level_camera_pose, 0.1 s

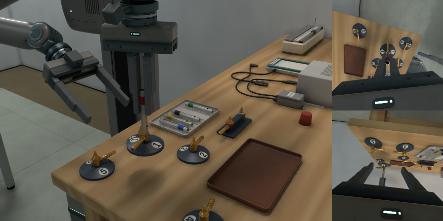R -145 331 672, 66 50 -56, 65 0 76, 104. L -49 281 572, 0 100 -1, -97 0 25, 12. Camera 446, -1 45 89, 100 1 0
R464583418566550444565500576104 L488570393500600499403500525012

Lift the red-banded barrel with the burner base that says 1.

L480566402500600500400500506000
